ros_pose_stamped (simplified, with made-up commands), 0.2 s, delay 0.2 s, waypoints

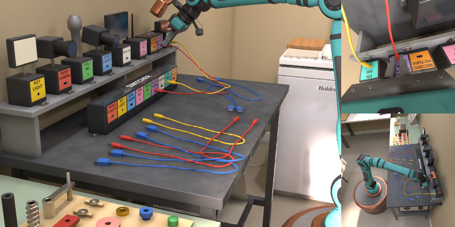R 813 -286 161, 62 -3 -79, 5 100 0, 10. Camera 211 1381 463, 31 -89 -32, -94 -33 1
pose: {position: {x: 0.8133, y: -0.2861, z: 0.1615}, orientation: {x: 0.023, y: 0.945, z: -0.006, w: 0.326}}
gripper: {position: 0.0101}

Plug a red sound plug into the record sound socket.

pose: {position: {x: 0.8199, y: -0.2858, z: 0.1606}, orientation: {x: 0.022, y: 0.945, z: -0.005, w: 0.327}}
gripper: {position: 0.0000}
